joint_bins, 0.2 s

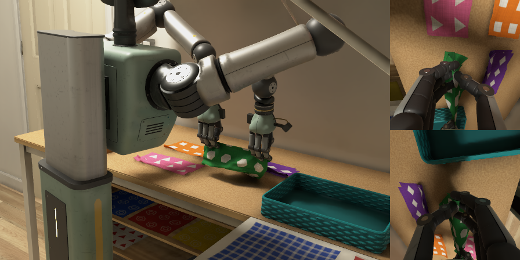R joints 126 44 -124 131 -65 7 -17, 443 -203 903, 13 3 -99, -98 -16 -14, 0, tips 0 -5 143, 23 0 144, 0 12 148, -23 1 144. L joints 120 6 -110 120 -66 11 31, 407 -8 901, 14 3 -99, 98 15 14, 0, tips 0 7 143, 23 -1 144, 0 -10 147, -23 -3 144. Torso joints 646. Base. Camera -648 -1022 1373, 66 69 -28, 73 -69 3

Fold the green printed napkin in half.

125 130 126 134 129 121 131 0 128 128 128 128 128 128 128 128 128 128 128 128 127 124 125 133 132 124 136 0 128 128 128 128 128 128 128 128 128 128 128 128 128 128 128 128
